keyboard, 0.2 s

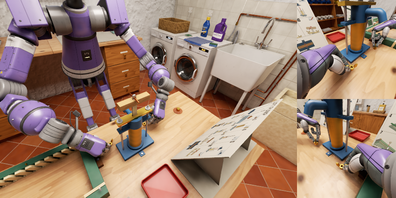R -159 550 334, 24 86 44, 88 0 -48, 0, tips 15 41 124, 16 55 125, 6 45 63, -10 43 56. L 22 537 467, -49 86 -10, -20 0 98, 0, tips 15 -40 124, 16 -54 125, 6 -45 63, -10 -43 56. Base. Camera 572, 3 63 78, 100 -5 0

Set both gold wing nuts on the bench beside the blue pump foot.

R> f1 L> f11
